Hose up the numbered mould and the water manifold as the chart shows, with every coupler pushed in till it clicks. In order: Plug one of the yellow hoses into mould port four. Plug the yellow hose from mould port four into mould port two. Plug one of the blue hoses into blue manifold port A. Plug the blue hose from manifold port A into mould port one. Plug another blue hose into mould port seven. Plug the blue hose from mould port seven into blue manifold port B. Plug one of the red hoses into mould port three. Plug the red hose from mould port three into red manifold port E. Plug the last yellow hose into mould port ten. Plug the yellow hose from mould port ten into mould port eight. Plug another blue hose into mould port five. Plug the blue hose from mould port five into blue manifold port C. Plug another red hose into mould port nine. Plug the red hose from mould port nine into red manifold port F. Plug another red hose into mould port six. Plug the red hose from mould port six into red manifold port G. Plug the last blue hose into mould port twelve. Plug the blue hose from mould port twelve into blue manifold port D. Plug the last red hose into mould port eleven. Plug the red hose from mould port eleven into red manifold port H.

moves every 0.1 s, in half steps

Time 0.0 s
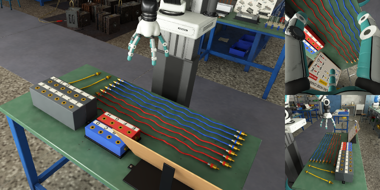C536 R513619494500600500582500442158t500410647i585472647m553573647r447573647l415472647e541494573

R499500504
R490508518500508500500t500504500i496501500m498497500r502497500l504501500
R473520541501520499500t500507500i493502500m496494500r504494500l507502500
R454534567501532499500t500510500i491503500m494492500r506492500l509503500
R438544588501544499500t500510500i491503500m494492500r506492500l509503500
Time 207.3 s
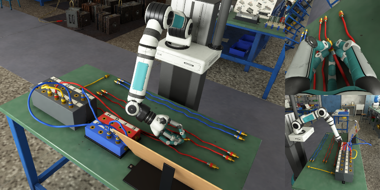C536 R555695441586538464465593514014t500481643i514494646m509509645r491509645l486494646e525581507

R501478504497498517500
R503458503491498534500t500502499
R501444504489496547500
R497442506492492552500
R487446510495488555500
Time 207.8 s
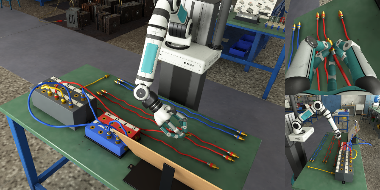C536 R555685441571561464437577507013t500481642i514494646m509509645r491509645l486494647e534561516

R479456515498486555500
R469464522499484554500
R460472525499482554500
R454478528502480554500
R451482530504480552500
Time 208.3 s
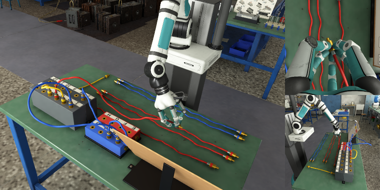C536 R545677447537588472407537494013t500481642i514494646m509509645r491509645l486494647e545544530

R450484532502478551500
R450484532501476552500
R454486530501476550500
R459488529501478547500
R461490526499482542500
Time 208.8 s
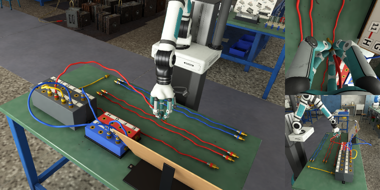C536 R531673454499597475404493473013t500481642i514494646m509509645r491509645l486494647e551538539

R467492524499486537500
R470492524500486534500
R471494522500486531500
R473494518500488531500
R471494517500490531500
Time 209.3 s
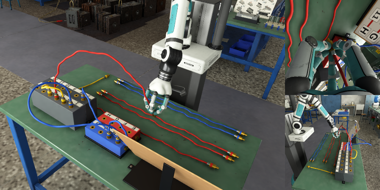C536 R522671459473592472415464461013t500481642i514494646m509509645r491509645l486494647e554535543

R473494515500490531500
R467494509500490531500
R449496488498490533500
R434498464497492534500
R433502445495496524500
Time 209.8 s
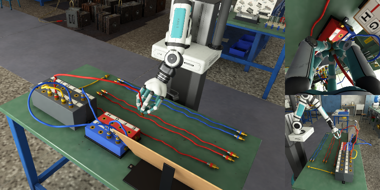C536 R509670457451581468433441455013t500481642i514494646m509509645r491509645l486494647e554537539

R441504437493498513500
R453504440r510491492
R461504451496500501500
R478502474
R494500494l516507490
